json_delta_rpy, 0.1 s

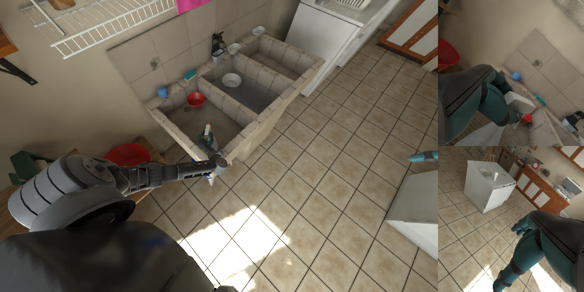R 591 -234 1398, 3 5 -100, 34 -94 -4, 96, tips 15 -12 123, 21 106 124, 4 106 125, -13 107 122. L 453 400 909, 78 60 -19, 60 -80 -6, 23, tips 17 -25 125, 21 -65 126, 4 -62 125, -10 -43 56. Base. Head 45 66. Camera 202 42 1694, 29 29 -91, 71 -70 0

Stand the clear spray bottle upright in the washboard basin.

{"left": {"grip": 0.61, "thumb": {"thumb_x": -0.5, "thumb_y": 11.4, "thumb_z": -0.5}, "index": {"index_x": 0.6, "index_y": -11.8, "index_z": -0.6}, "middle": {"middle_x": 0.6, "middle_y": -11.4, "middle_z": -0.1}, "ring": {"ring_x": 0.0, "ring_y": 1.5, "ring_z": 3.0}}}
